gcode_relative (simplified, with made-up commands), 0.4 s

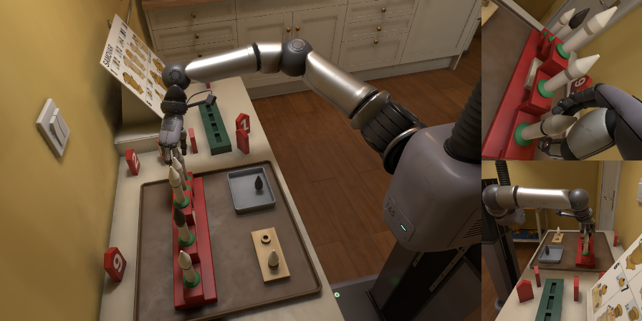R 541 -308 141, -2 -2 -100, 46 89 -2, 31, tips 13 18 104, 20 61 106, 5 61 106, -8 34 55. Base. Camera 471 297 666, -10 -72 -68, -98 20 -6

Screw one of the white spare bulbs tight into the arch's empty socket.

G91 G1 X0.3 Y1.0 Z-0.3 A0.6 B-0.3 C12.2 S30.6
